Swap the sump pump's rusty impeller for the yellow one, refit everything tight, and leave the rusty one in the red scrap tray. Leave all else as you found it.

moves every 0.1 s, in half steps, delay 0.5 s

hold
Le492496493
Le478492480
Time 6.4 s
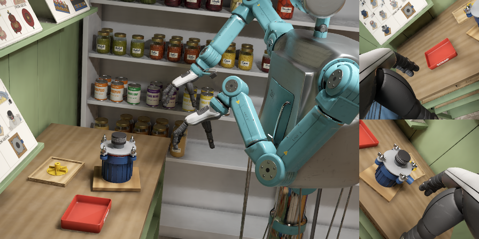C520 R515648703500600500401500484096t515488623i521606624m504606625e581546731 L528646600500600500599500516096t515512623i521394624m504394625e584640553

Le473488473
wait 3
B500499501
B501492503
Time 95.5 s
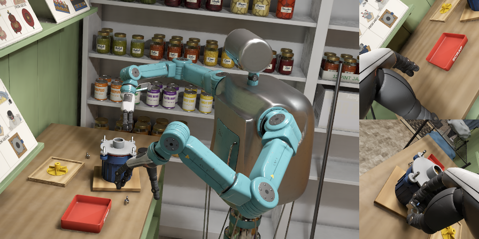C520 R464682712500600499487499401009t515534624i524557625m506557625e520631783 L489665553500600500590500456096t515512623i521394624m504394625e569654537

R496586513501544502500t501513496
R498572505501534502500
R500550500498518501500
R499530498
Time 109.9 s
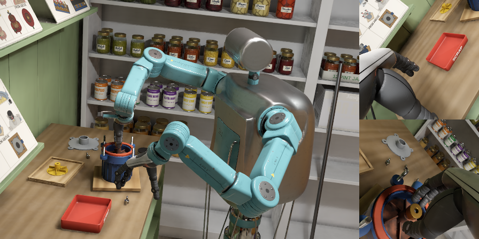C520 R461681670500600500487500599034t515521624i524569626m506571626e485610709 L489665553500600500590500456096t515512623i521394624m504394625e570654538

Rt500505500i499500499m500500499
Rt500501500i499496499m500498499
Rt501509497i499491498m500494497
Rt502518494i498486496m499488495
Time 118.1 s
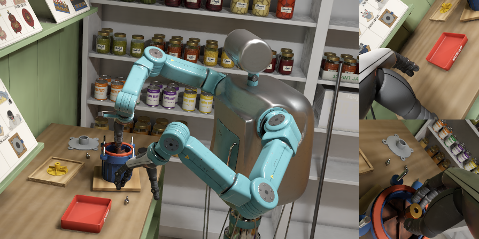C520 R460680671500600500487500599028t515525624i524569626m506568625e485609709 L489665553500600500590500456096t515512623i521394624m504394625e569654537

Rt500505500i500494500m500495500
Rt500499500i500494500m500495500
Rt500501499i500498499m500499499
R500500500500494500500t501511497i499494498m500495498
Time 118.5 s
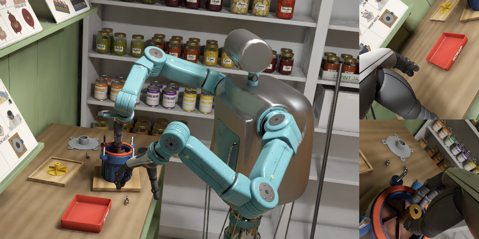C520 R461680671500600500487500599028t515525624i524568626m506568625e485609709 L489665553500600500590500456096t515512623i521394624m504394625e569654537

R499500498500454500500t502522493i498491496m499492496e504480516
R499500498500412500500t503527490i498487495m499489495
R500500500500390500500t503525491
R500500500500388500500t503525491m500489495e508474572
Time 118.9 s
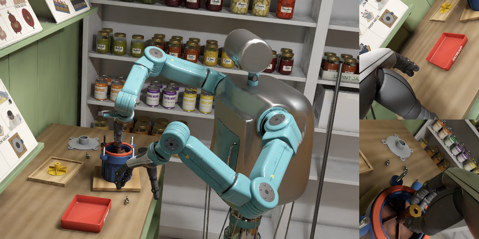C520 R461680671500600500487500599021t515527625i524562626m506563626e485609709 L489665553500600500590500456096t515512623i521394624m504394625e569654537

R498498501500388500500
R498498501498386501500i497488496
R500500500497386499500
R500500500499388498500
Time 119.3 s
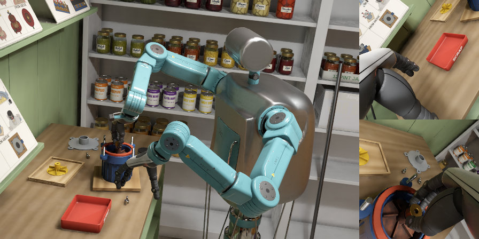C520 R461681670500600500447500585017t515530624i524562625m506562625e485606713 L489665553500600500590500456096t515512623i521394624m504394625e570654538

R498500501500390500500
R498500501500392500500
R498500501498406501500
R498500501497424499500
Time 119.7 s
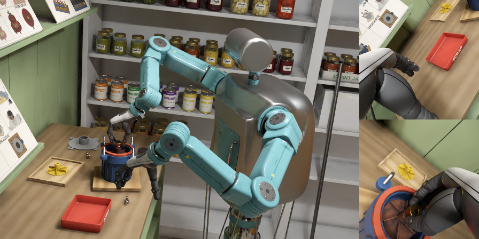C520 R461681670500600500400500507017t515530624i524561625m506562625e489603736 L489665553500600500590500456096t515512623i521394624m504394625e570654537

R498500501499432498500
R498500501500434500500
R497500499500434500500e495540512
R497500499500436500500e489562510
